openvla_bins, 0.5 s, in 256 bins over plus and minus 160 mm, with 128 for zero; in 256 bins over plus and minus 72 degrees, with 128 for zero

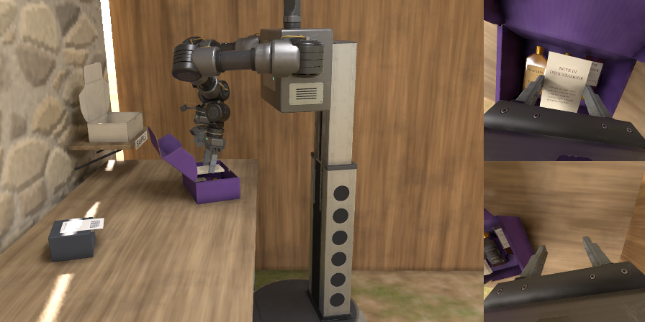R -186 -80 2014, -18 96 23, -26 -27 93, 70. L -125 22 1787, -18 96 21, -32 -26 91, 74. Base. Camera 617, -2 -96 -28

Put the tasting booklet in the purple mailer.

128 128 128 128 128 128 162 129 161 137 128 128 128 167 128 128 128
